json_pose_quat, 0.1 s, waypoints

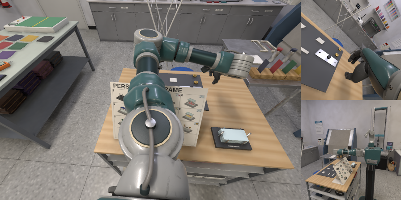R -233 -609 210, -14 -20 -97, -1 -98 20, 36, tips 15 22 124, 23 73 125, 6 73 125, -10 40 65, -21 39 59. Base. Head -86 50. Camera 55 -83 640, 5 -64 -77, -100 -7 0
{"arm": {"position": [-0.233, -0.609, 0.210], "rotation": [0.100, 0.992, -0.012, -0.069], "gripper": 0.036, "thumb": [0.015, 0.022, 0.124], "index": [0.023, 0.073, 0.125], "middle": [0.006, 0.073, 0.125], "ring": [-0.010, 0.040, 0.065], "little": [-0.021, 0.039, 0.059]}, "base": [0.000, 0.000, 0.000], "head": [-1.498, 0.874]}

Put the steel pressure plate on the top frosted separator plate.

{"arm": {"position": [-0.218, -0.648, 0.179], "rotation": [0.096, 0.993, -0.012, -0.066], "gripper": 0.041, "thumb": [0.015, 0.019, 0.124], "index": [0.023, 0.074, 0.125], "middle": [0.006, 0.075, 0.125], "ring": [-0.010, 0.041, 0.066], "little": [-0.020, 0.039, 0.060]}, "head": [-1.496, 0.874]}
